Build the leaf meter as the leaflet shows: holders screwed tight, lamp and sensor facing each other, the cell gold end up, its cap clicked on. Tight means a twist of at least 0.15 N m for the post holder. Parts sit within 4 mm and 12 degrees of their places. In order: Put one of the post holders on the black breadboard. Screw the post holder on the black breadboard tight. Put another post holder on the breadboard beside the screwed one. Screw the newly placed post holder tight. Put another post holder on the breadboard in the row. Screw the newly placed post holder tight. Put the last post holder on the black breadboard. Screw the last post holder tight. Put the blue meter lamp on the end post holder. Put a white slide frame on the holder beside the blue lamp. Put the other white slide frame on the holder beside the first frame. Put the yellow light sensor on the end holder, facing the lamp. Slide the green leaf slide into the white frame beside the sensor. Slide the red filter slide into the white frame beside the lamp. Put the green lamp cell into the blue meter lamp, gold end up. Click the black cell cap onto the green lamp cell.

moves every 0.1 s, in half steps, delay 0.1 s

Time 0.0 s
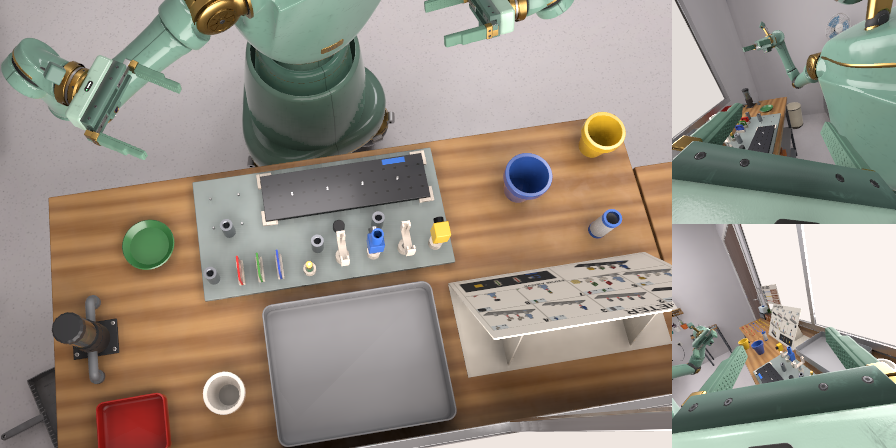C573 R435738364592508462461504408110e382803407 L548767428404507474479542588110e610816491

hold
R499496502 L499496502
R498488504e498488504 L499488502e502484505
R498476504e497478507 L498476504e503468512
R497466505498500499500e495468511 L497466505498500499500e502456514
R498460504e492460512 L498460504e499452511
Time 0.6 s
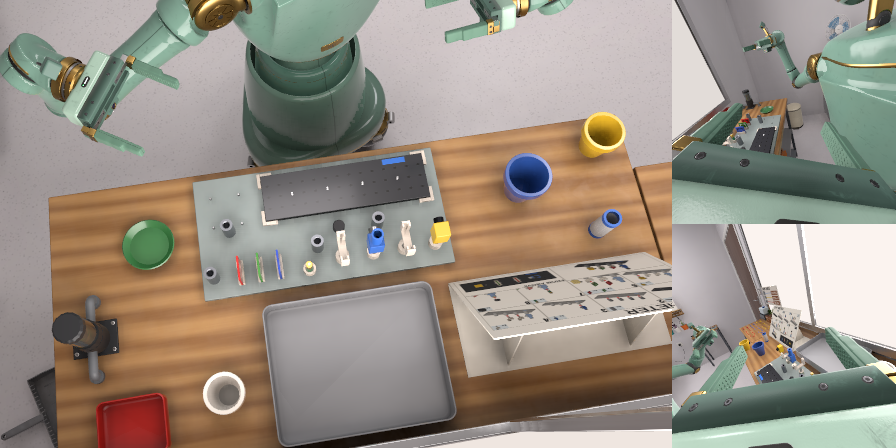C573 R435733365592507462462504408110e381798408 L547762429404507474479543588110e611810493

R499452502e491450509 L500452500e498446508
R499448502e490446506 L499448502e499442506
R498450504e491448509 L499450502e499446506
R499456502e493454510 L499456502e497452507
R500462500e496460509 L502462501e495454511
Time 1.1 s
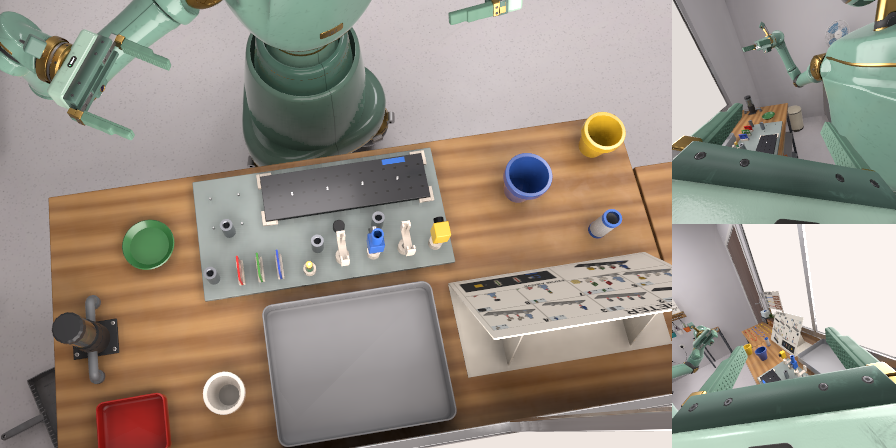C573 R435720365592507462462503408110e378784411 L547749429404507474479543588110e610795495

R500462500e496460509 L500462500e495454511
R499458502e493456510 L500458500e496452509
R499456502e493454510 L500456500e497452507
R500458500e494456508 L499460502e496454509
R500458500e495456506 L500460500e495454506
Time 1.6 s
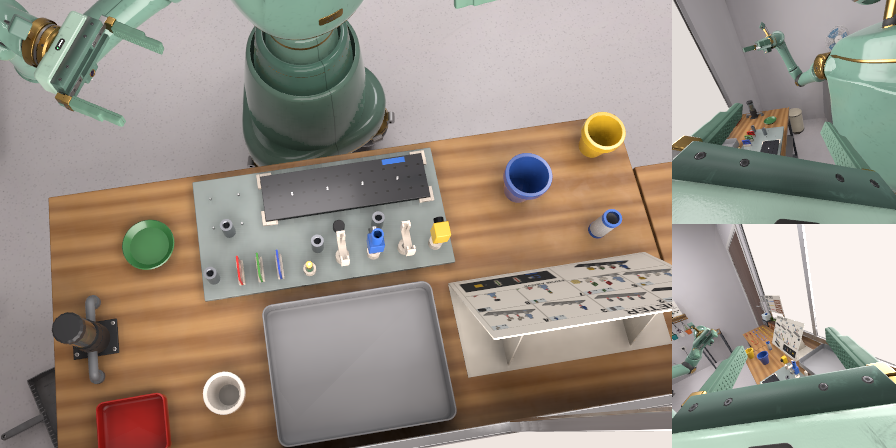C573 R435709365592507462462504408110e377771413 L547738429404507474479543588110e609782497

R500460500e496458509 L500462500e495454506
R500460500e496458509 L500460500e496454509
R499460502e496458509 L500460500e497454507
R500460500e495456506 L500458500e497454507
R500458500e495454506 L502456501e497452505
